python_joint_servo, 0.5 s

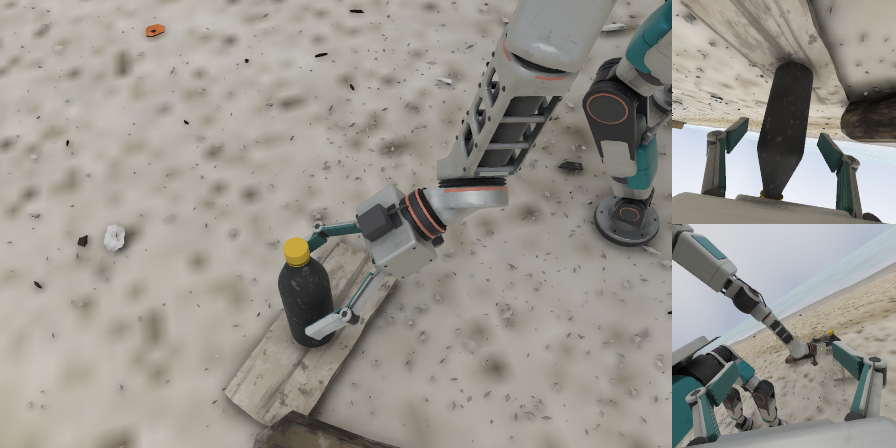R joints 62 12 -48 65 -93 90 -116, 474 78 453, -40 91 -7, 88 36 -32, 144. L joints 51 20 -77 21 116 59 -28, 463 575 127, 59 61 -53, -72 69 0, 113. Torso joints 42. Camera 147 908 864, 37 -48 -80, -85 -52 -7
right.servo_j([1.085, 0.203, -0.841, 1.129, -1.623, 1.575, -2.030])
right.gripper.move(0.144)
left.servo_j([0.890, 0.352, -1.350, 0.364, 2.019, 1.025, -0.484])
left.gripper.move(0.113)
torso.move(0.042)

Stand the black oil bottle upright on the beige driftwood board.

right.servo_j([1.085, 0.202, -0.841, 1.128, -1.623, 1.576, -2.031])
left.servo_j([0.841, 0.489, -1.353, 0.689, 2.062, 1.197, -0.680])
